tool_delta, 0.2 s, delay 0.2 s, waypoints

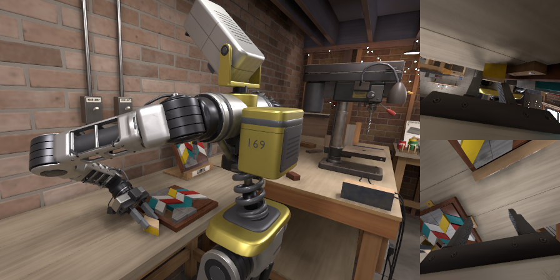R -25 287 1019, 0 100 0, 72 0 69, 80. L -178 410 639, 75 54 -38, 45 0 89, 33. Base. Camera 439, 1 20 98, 100 -4 0

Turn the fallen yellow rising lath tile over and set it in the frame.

R500500500499500501500 L477500485500500500492 B501500500
